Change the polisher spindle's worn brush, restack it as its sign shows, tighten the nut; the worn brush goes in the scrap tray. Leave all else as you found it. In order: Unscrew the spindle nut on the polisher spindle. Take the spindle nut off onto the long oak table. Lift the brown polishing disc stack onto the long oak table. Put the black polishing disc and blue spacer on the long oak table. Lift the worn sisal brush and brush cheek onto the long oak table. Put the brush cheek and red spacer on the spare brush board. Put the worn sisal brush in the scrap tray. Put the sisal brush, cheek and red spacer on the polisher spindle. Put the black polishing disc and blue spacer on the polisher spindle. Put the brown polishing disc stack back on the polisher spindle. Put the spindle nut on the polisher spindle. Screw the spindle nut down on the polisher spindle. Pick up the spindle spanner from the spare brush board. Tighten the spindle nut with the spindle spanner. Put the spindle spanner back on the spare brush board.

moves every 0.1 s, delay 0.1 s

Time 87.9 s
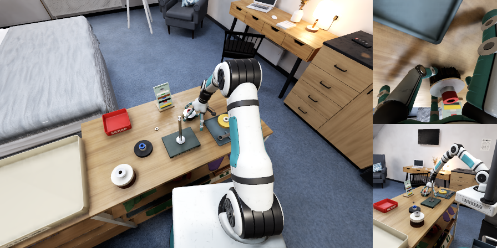C554 R515703415478597503403478509103t500497644i612464629m553571647r448570648l388464629e535571340 E495554

Rt500482508m502502500
Rt500485507m502502499r499502500
Rt500488507m502503499
Rt500491507m502504498r499502500
Rt500494506r498503499
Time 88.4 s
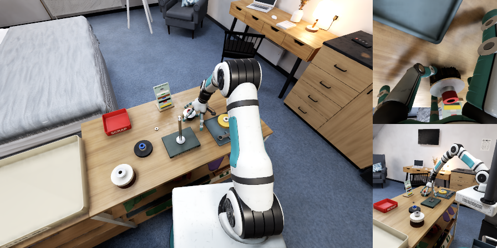C554 R515703415479598503403478509109t500495644i612464629m556573646r445573647l388464629e535571340 E495554

R502503498t500484506i477508516m495496501r503498500l523508515
R501496498t500468502i469510517m492492501r506494500l531510517
R501485498i470510514m492491501r507492500l530510514
R501470498i479507505m493492500r506492499l520507505
R500458499i486504501m494492500r506492499l514505501
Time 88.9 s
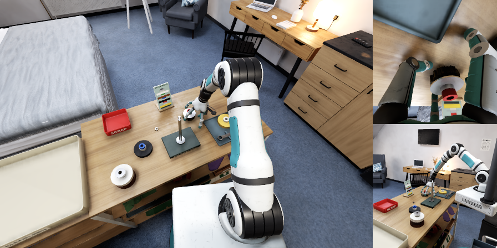C554 R515701414479598502403479509114t500473646i585473645m550568647r450568647l415473645e535570338 E495554

R497460499500500498500i488504500m494491500r506492499l512504500
R493470499499500496500i489503500m494491500r506492500l510503500
R484483500498500492500i489503500m494491500r506492500l510503500
R477493501498500488500i489503500m493491500r507491500l511503500
R476498501499500488500i489504500m493491500r507491500l511503500
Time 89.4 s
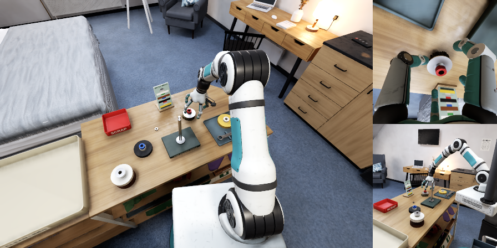C554 R511684414485599502402485509098t500466646i565479646m540555647r460555646l435479646e532561332 E495554

R481499501500500490500i489504500m493491500r507491500l511504500
R491498500500500494500i489504500m493491500r507491500l511504500
Ri489504500m493491500r507490500l511504500
R501499499i489504500m493490500r507490500l511503500
Ri489504500m493490500r507490500l511503500
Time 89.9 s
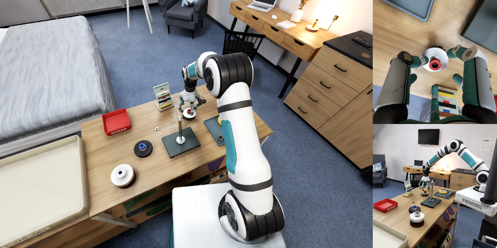C554 R504684415500600500400500509075t500465646i548484646m530541647r470541646l451484646e525564332 E495554

Ri489503500m493490500r507491500l511504500
Ri499500500m499499500r501499500l501501500
Rt500508498i493502498m495493497r505494498l507503498
Rt500500501i499500500m499498500r501499500l501500500
Rt500499501i497501501m498497501r502497501l504501501
